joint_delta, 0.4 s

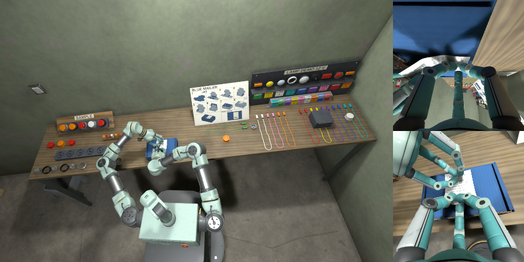R joints 114 -11 -107 105 -155 97 41, 504 169 951, 80 14 -59, -28 -78 -57, 2, tips 0 -13 148, 6 -1 144, -5 6 146. L joints 93 43 -82 79 -94 93 44, 583 184 937, 7 -53 -84, 82 52 -26, 7, tips 0 11 146, 11 -6 146, -11 -6 146. Torso joints 246. Base. Camera -177 -255 2238, 54 12 -83, 6 -99 -10

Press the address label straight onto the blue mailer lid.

R502507505491508491487518t500492499i512509501m488506500 L492497496495499497497515t500517506i507499503m500500500 B500500500
